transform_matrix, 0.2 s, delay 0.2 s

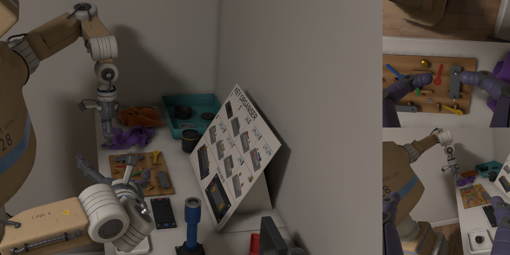R 384 -161 1132, -29 95 -7, 91 26 -33, 126, tips 0 -74 146, 0 74 147. L 256 356 915, -2 -4 -100, -34 94 -3, 34, tips 0 26 130, 0 -25 130. Base. Camera 587 -1134 1716, -4 90 -44, 100 6 3
right matrix: 0.296 0.909 -0.295 0.384 0.161 0.257 0.953 -0.161 0.942 -0.329 -0.070 1.132; gripper: 0.126; thumb: 0.000 -0.074 0.146; index: 0.000 0.074 0.147
left matrix: -0.942 -0.335 -0.017 0.256 -0.334 0.942 -0.042 0.356 0.030 -0.033 -0.999 0.915; gripper: 0.034; thumb: 0.000 0.026 0.130; index: 0.000 -0.025 0.130
base: 0.000 0.000 0.000

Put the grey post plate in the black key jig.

right matrix: 0.295 0.909 -0.294 0.384 0.161 0.256 0.953 -0.161 0.942 -0.328 -0.070 1.132
left matrix: -0.955 -0.297 -0.007 0.260 -0.296 0.952 0.071 0.384 -0.015 0.070 -0.997 0.930; gripper: 0.035; thumb: 0.000 0.027 0.130
